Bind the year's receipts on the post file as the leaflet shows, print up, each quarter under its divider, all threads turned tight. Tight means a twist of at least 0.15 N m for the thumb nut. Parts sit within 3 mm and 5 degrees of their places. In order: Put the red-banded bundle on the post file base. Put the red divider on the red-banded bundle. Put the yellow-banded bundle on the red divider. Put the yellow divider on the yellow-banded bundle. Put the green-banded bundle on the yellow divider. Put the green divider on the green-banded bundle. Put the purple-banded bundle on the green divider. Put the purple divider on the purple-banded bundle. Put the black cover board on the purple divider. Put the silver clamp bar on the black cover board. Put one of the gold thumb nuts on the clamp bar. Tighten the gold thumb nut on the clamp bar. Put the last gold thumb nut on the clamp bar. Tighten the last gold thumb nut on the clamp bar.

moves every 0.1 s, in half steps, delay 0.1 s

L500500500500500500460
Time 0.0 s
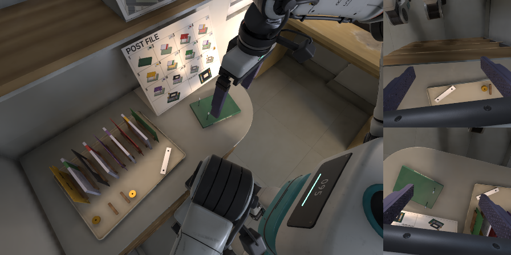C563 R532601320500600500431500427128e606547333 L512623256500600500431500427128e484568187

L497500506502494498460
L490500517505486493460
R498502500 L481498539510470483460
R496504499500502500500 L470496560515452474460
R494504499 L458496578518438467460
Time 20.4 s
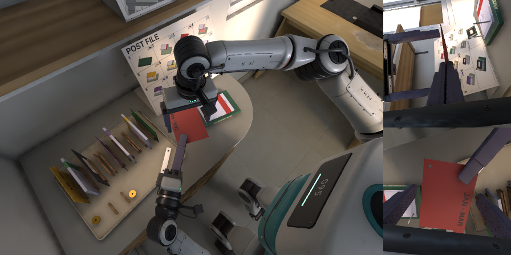C563 R504630315501600500405501467117e577570328 L501631306519500598500600500001e534678203

R500510498e501502504
R500506500e501504504
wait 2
R500500500500500500480
R500500500
hold
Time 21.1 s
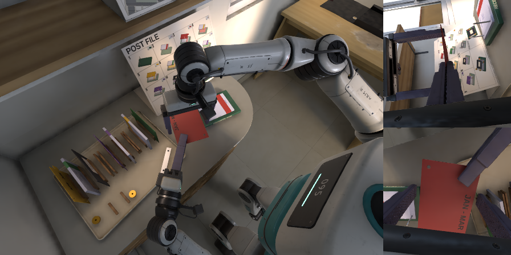C563 R504632315500600500405500468117e577571328 L501631306519500598500600500001e534678203

hold
hold
hold
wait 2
L500500500500500500513
hold
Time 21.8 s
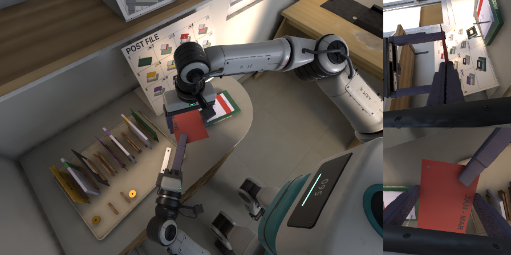C563 R504632315500600500405500468103e577571328 L501631306519500598500600500001e534678203

hold
hold
L499500494
L497500480
R503502504500504500500 L493500459
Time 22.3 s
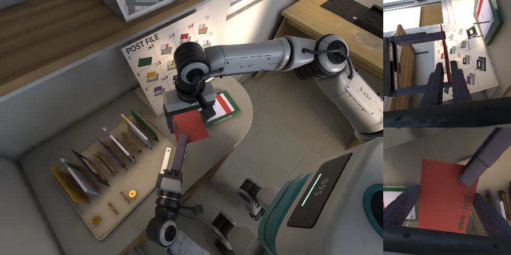C563 R504632315500600500405500468103e577571328 L500631304519500598500600500014e534678202

R510504511500510500500 L487500435498500502500
R520510526500522500500 L482494438493498511500
R530518540500538500500 L475486465485494524500
R538524556500550500500 L471478494477490537510
R543528563500556500500 L468472514470488546500
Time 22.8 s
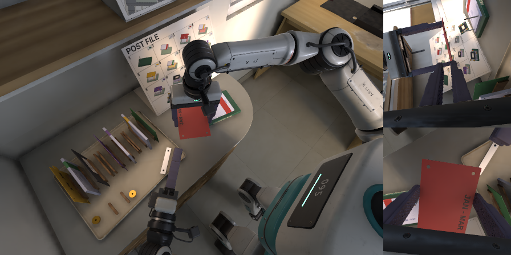C563 R510636323500600500400500495103e584570336 L495628293513513598484598489014e524674193

R547528564500558500500 L465472523466486549500e390446521
R547528564500560500500 L463476523468484551500
R547528564500560500500 L463484523468486551500
R547528564500560500500e549496532 L460494521468486551500
R547528566500560500500 L460506519468484551500
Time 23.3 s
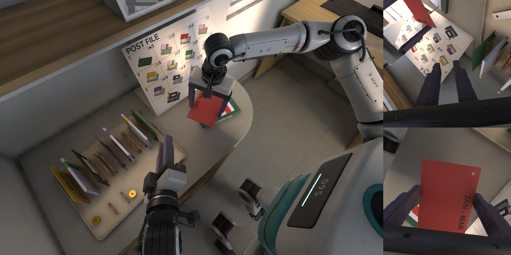C563 R523644341500600500413500550103e597570348 L484623299486543589445572457024e498658199

R547528566500560500500 L462520519468484551500
R547528562500556500500 L462534519468486551500
R542526557500552500500 L460546519466486551500
R532520544500542500500 L462550519468486549500
R522514531500528500500 L466552517472486544500
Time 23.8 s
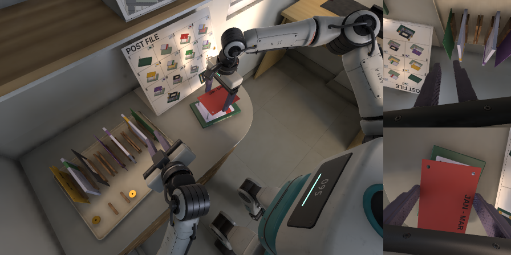C563 R534651357499600500449500586103e609571354 L474633305451553569430523433024e491649206

R512508517500514500500 L473546512476490535500
R505502505502506498500 L481530509485494524500
L491514505492496513500
R498498500500500500500
L500502500
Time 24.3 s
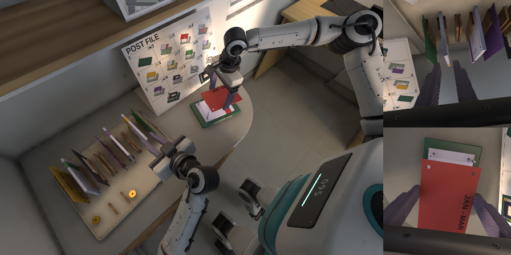C563 R536652359500600500455500589103e610572355 L469640307436550559432499427024e491649209

R500500500 L500500500
hold
R496502497 L500502502
R489504493 L498506502
R483506490 L495512505
